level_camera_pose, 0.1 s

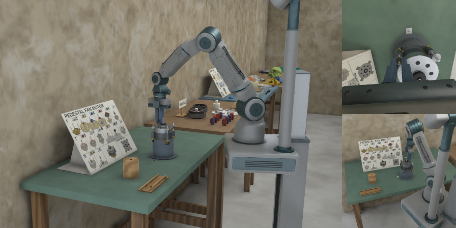R -56 459 1988, -1 100 1, 92 2 -40, 10. Base. Camera 1450, 0 21 98, 100 -1 0
R486615747499600501592502460010 B500500500

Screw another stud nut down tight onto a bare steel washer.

R486615747499600501563502422009
